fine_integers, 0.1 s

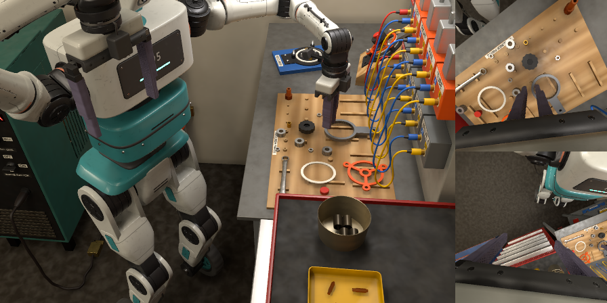R 330 -230 450, 0 0 -100, 0 100 0, 128. L 431 366 81, 0 0 -100, -11 99 0, 22. Base. Camera 944 -629 954, -51 55 -66, 77 63 -7
33006,-23006,45002,3,-31415,28,12800,43083,36638,8104,1759,-31343,3,2167,0,0,0

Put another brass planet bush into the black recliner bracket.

32990,-23012,45008,5,-31411,8,12800,46451,32442,8090,2054,-31400,39,2167,0,2,0
